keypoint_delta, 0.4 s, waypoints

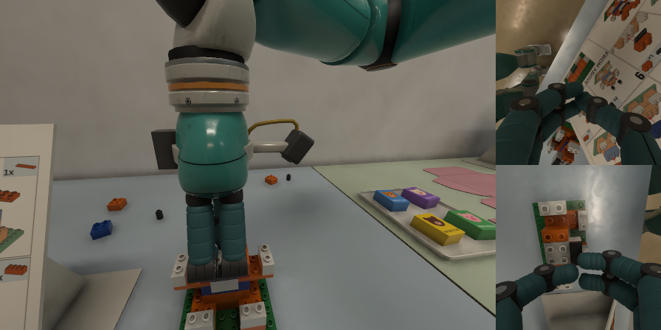R -27 157 129, 1 100 -6, 13 -6 -99, 0, tips 0 -9 128, 12 7 130, -12 7 130. L -275 73 10, 0 100 -1, -59 1 81, 0, tips 0 5 144, 12 -3 146, -12 -3 146. Base. Head -38 23. Camera 290, 0 39 92, 100 0 0

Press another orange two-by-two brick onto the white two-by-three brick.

R499484500502500500502500500t500516490i500486492m500486492 L500500500498501504503501497t500499499i500501500m500501500 B500500500
